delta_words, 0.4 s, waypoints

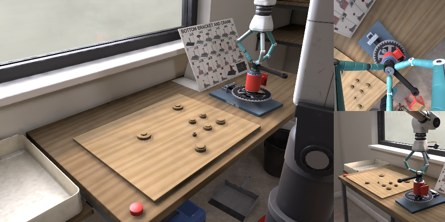R 354 374 1103, 0 100 0, 82 0 -57, 31, tips 0 -21 167, 19 11 167, -19 11 168. Base. Camera 532, 0 46 89, 100 0 0

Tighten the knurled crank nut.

R down 1 ccw 58 open 1t500501499i500500500m500500500 B500500500
